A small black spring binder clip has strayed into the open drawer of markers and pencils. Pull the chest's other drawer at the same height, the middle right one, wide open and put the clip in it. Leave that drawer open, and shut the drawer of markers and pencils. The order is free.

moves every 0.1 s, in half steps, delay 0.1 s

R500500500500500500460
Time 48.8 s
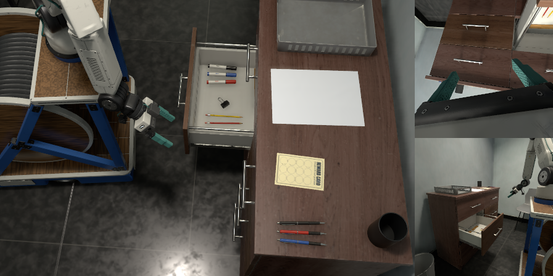C565 R473835415572565477502532595110

R507510494499494502460
R519526485495484505460
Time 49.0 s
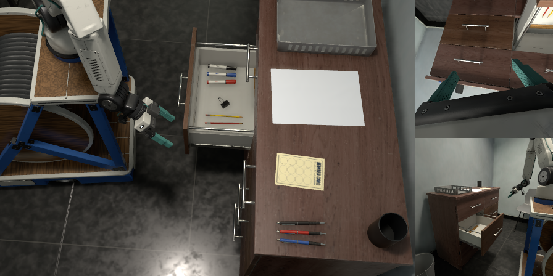C565 R474836414572566478500532595110

R531540477489478507500
R536550472486474510460
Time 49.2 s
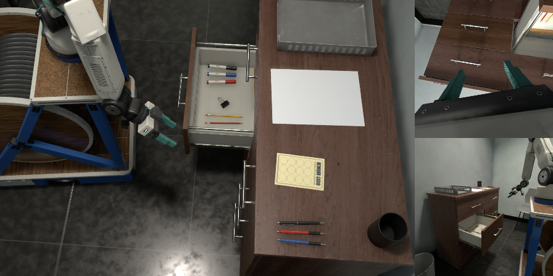C565 R477840412572567481491536593070

R539556469484470511464
R541556466484470509500
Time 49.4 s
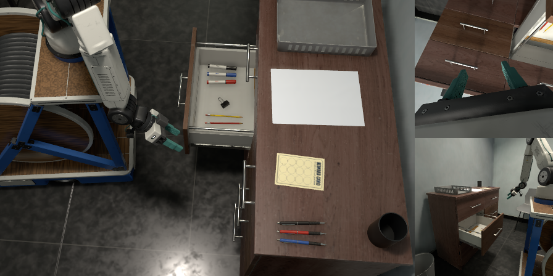C565 R481846408571569486479540589049

R541558466483472507500
R541560466481472507500
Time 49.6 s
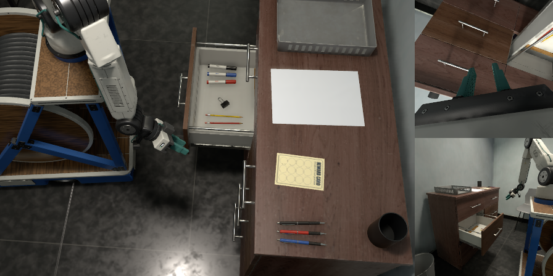C565 R486853404571570489468545583034

R541560466479472508500
R541558466479472508500
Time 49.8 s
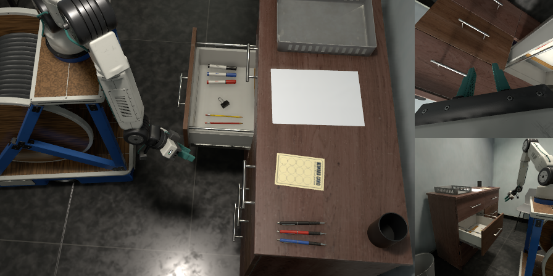C565 R491859401570571491458550576034

R541560468479472506500
R541560468479474506500
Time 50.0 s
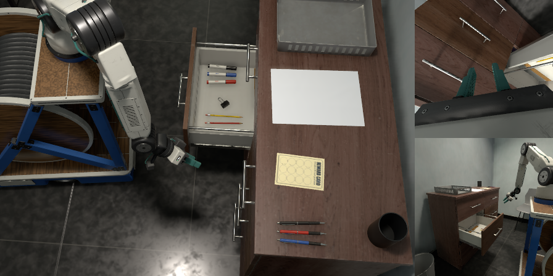C565 R495866397569572493449555566034

R541560468477474506500
R541560468477474506500
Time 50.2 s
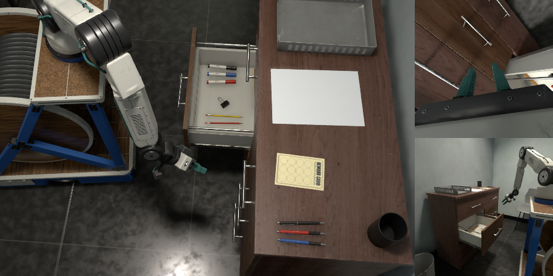C565 R499871394568573494443558559034

R544562470478474504500
R544564470478474504500
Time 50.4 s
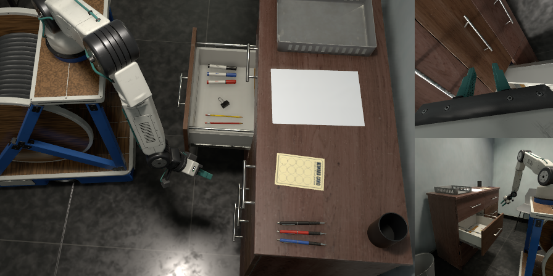C565 R505880390567574495435562544034

R545566467477474506500
R547566468477474506500
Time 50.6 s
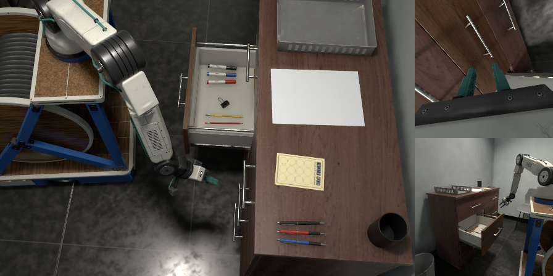C565 R510887386566575495430564532034

R550570470478476504500
R554574469480476503500
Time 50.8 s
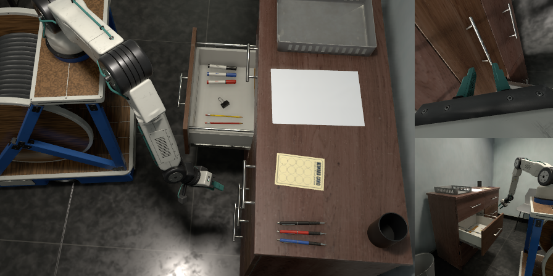C565 R515895383565576495426565520034

R550570472485482504500
R546562479488488503500
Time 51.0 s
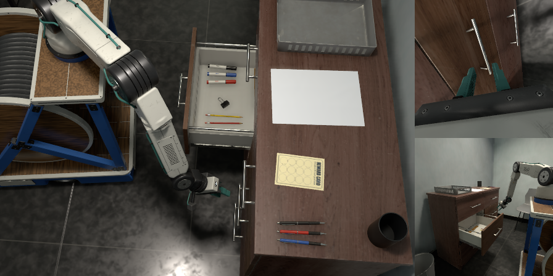C565 R521903380564577495424564510034

R541552485
R538548488498498499500
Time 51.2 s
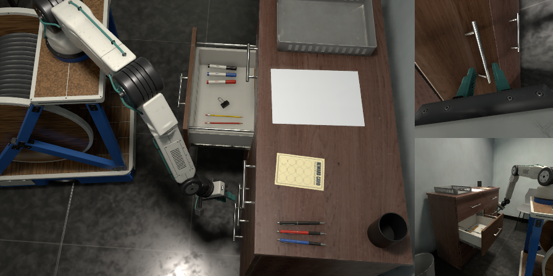C565 R526909378564577495423564506034

R531538492
R522528496
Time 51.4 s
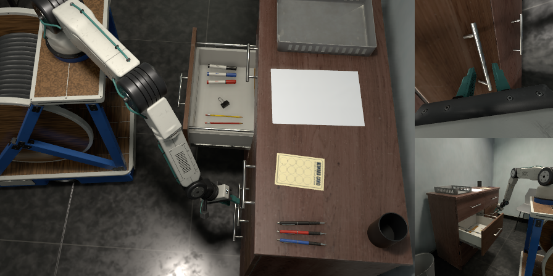C565 R529914377564577495424564506034

R512514499
hold
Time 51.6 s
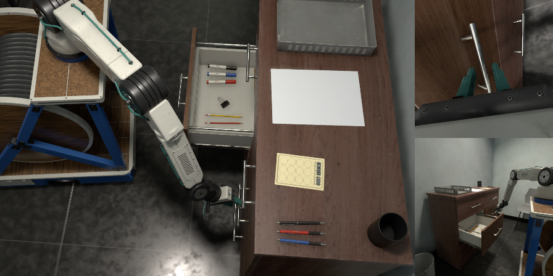C565 R531916377564576495424564506034

hold
hold
hold
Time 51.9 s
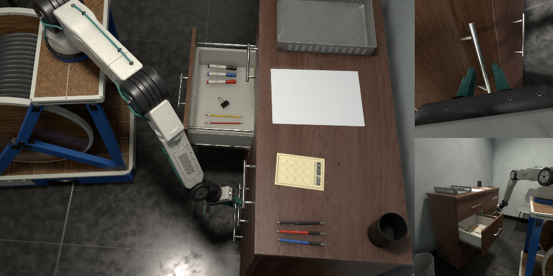C565 R531916377564576495424564506034

R510512499
R520522499
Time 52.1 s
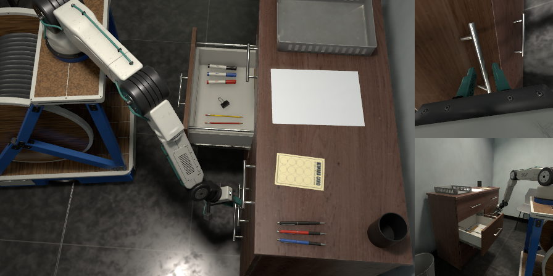C565 R532917377564576495424565506034

R522522498
R516516498
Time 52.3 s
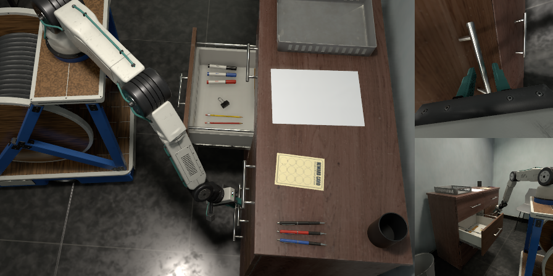C565 R534919377564576495424564506034

R508508500
R502504501
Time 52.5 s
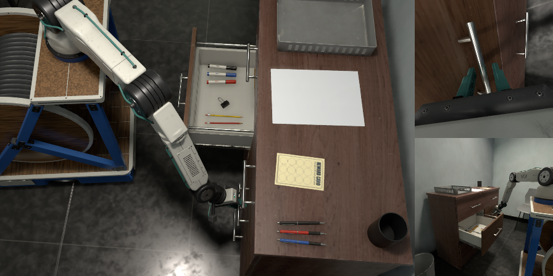C565 R535920377564576495424564506034

hold
R500500500500500500466
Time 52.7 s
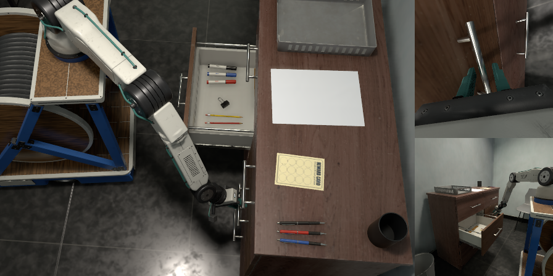C565 R535921377564576495424564506034

hold
hold
hold
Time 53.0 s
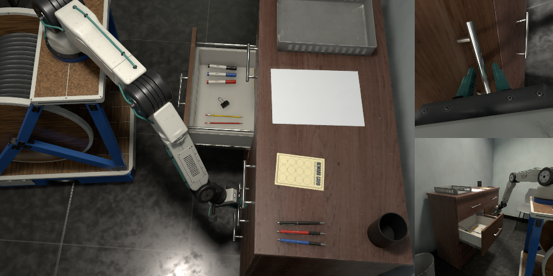C565 R535921377564576495424564506022

hold
hold
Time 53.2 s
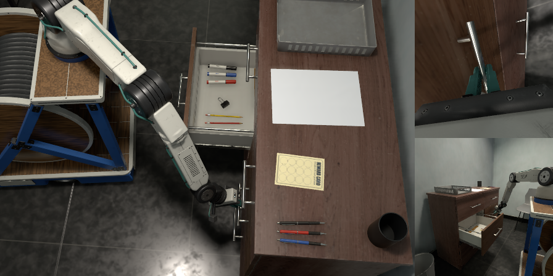C565 R535920377564576495424564506011

R496500501
R482500501
R461500502
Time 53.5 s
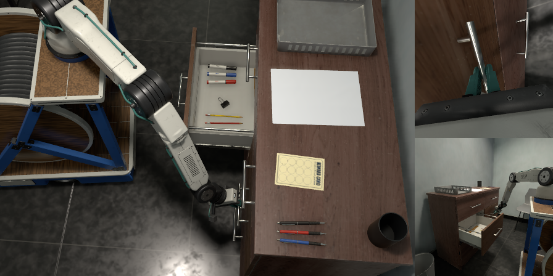C565 R534920377564576495424565506011

R435500505
R417500506
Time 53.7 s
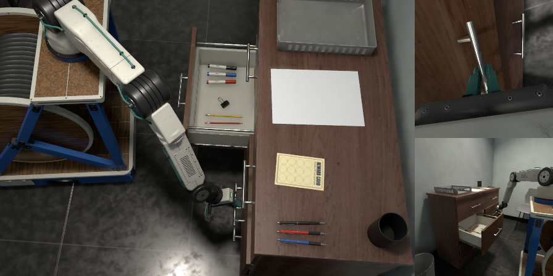C565 R528920377565576495424565506011

R405500507
R400500506
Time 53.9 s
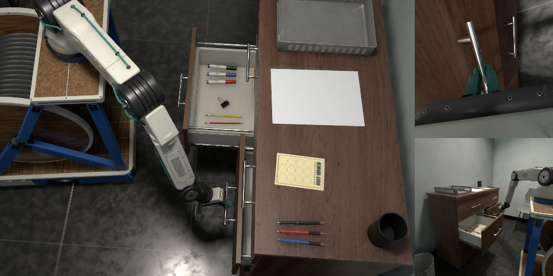C565 R518920378565576495424565506012

R396500507
R396500507
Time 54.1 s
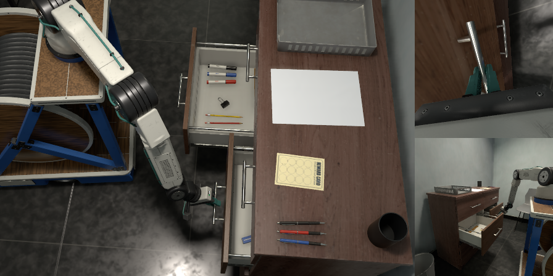C565 R510920379565576494424565505012

R396500507
R398500507
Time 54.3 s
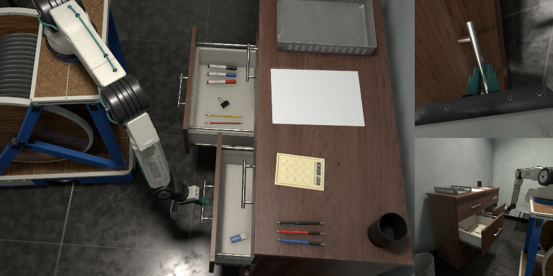C565 R496920380565576494424565505011

R396500507
R396500507
